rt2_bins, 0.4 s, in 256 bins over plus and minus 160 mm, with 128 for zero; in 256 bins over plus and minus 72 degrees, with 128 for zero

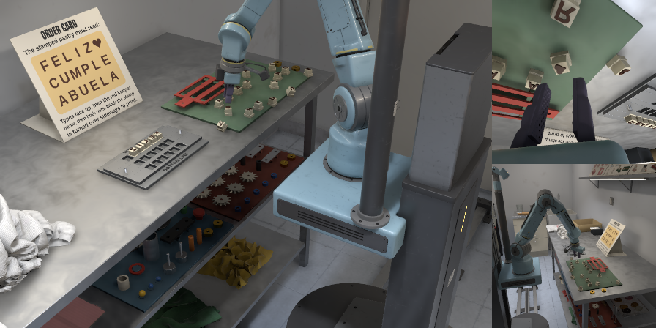R 461 -13 917, 10 10 -99, -67 75 1, 27. Base. Camera -457 1304 1739, 46 -70 -55, -84 -54 -1

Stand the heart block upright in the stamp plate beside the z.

0 127 128 124 120 136 127 159 128 128 128
